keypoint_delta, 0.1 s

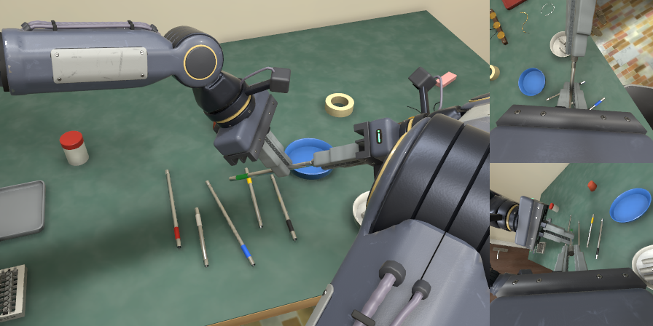R 107 485 496, -78 53 33, 63 67 39, 11. L 45 518 519, 54 84 -4, -29 15 -94, 7. Camera 655, -1 70 71, 100 2 0

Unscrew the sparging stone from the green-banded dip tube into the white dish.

R502501500507513496490483504 L500500500503499506499501493
